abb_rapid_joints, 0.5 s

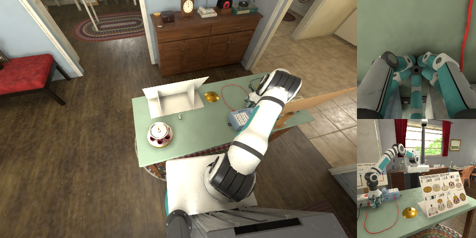R joints 41 64 65 0 51 94, 568 -444 15, 0 0 -100, -71 -71 0, 17, tips 0 -16 146, 15 -5 147, 9 13 147, -10 14 147, -15 -5 147. Torso joints 685. Base. Camera 11 176 837, 52 -6 -85, -12 -99 0
MoveAbsJ [41.2,64.0,65.0,0.1,50.9,93.8], vmax, fine, tool0;
g_MoveTo 16.8;
Set_thumb [0.0,-16.3,146.4];
Set_index [15.1,-4.8,147.1];
Set_middle [9.3,13.2,146.6];
Set_ring [-9.9,13.6,147.0];
Set_little [-15.4,-4.8,146.6];
Set_torso [685.1];
Set_base [0.0,0.0,0.0];

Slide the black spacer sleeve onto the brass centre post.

MoveAbsJ [40.8,59.3,67.4,0.1,53.2,93.1], vmax, fine, tool0;
g_MoveTo 0.4;
Set_thumb [0.0,-8.4,141.7];
Set_index [3.8,-1.0,140.1];
Set_middle [3.6,4.0,140.4];
Set_ring [-2.4,3.5,139.4];
Set_little [-4.8,-0.8,139.7];
Set_base [0.0,0.1,0.0];
